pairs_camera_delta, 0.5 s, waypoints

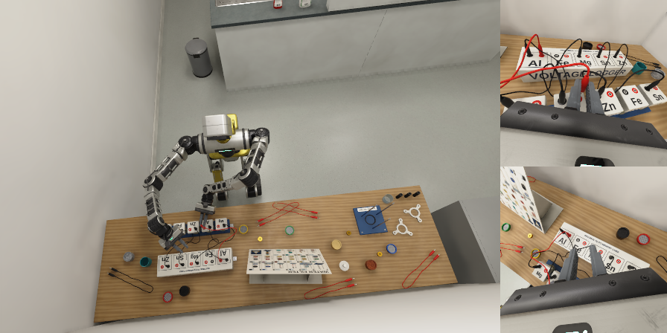R -339 417 1350, 48 71 52, -70 67 -27, 23. L -280 340 1556, -20 98 2, -97 -20 15, 11. Base. Camera 2467, -5 -42 -91

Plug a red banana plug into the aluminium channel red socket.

R: position x=+0 y=+0 z=+0 | L: position x=+2 y=+9 z=+20 rotation rx=-0.1 ry=+0.0 rz=+0.0 grip=-11 | base forward=+0 left=+0 turn_left=+0.0
